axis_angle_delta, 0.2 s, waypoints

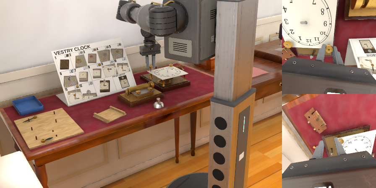R 450 -310 151, 0 -1 -100, -93 36 0, 35. L 469 -123 108, 0 0 -100, 51 86 0, 23. Base. Camera -760 1301 738, 62 -68 -39, -75 -66 -5

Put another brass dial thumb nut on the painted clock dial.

right position: 0.0 0.0 0.0; rotation: 0.12 0.94 -0.33 0.2
left position: 0.0 0.0 -0.5; gripper: 0.0
base: 0.0 0.0 0.0
